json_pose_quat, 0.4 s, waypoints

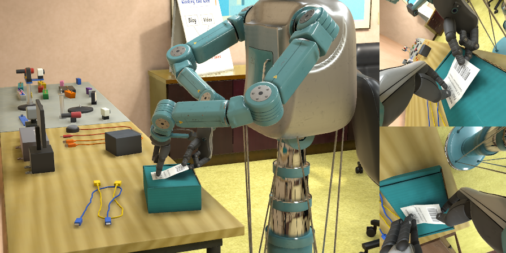R 407 101 888, 80 47 -37, -44 4 -90, 0, tips 16 45 123, 17 56 124, 7 45 63. L 492 96 875, 17 -4 -99, 16 99 -1, 0, tips 15 -36 124, 16 -57 126, 6 -44 74. Base. Camera 889 1803 1416, -27 -93 -23, -96 28 -2
{"right": {"position": [0.407, 0.101, 0.888], "rotation": [0.518, -0.659, 0.501, -0.214], "gripper": 0.000, "thumb": [0.016, 0.045, 0.123], "index": [0.017, 0.056, 0.124], "middle": [0.007, 0.045, 0.063]}, "left": {"position": [0.492, 0.096, 0.875], "rotation": [0.084, 0.078, 0.993, -0.012], "gripper": 0.000, "thumb": [0.015, -0.036, 0.124], "index": [0.016, -0.057, 0.126], "middle": [0.006, -0.044, 0.074]}, "base": [0.000, 0.000, 0.000]}

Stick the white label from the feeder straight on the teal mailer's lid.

{"right": {"rotation": [0.517, -0.659, 0.502, -0.214], "gripper": 0.001, "thumb": [0.017, 0.050, 0.121], "index": [0.017, 0.050, 0.122]}, "left": {"position": [0.492, 0.095, 0.869], "rotation": [0.086, 0.079, 0.993, -0.009]}}
